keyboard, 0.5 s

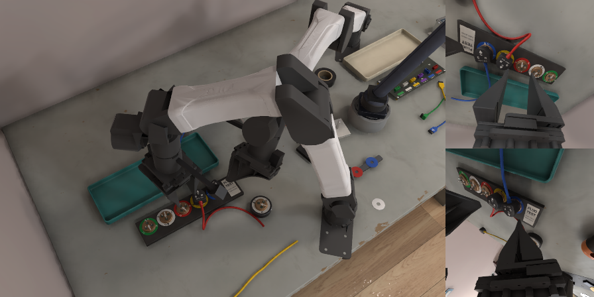R 17 814 484, -30 85 -44, 49 53 69, 0. L -79 797 425, -1 100 0, -73 -1 -69, 42. Camera 864, 0 82 57, 100 0 0

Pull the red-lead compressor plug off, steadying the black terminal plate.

L> d28 f7 w18 e25 l1
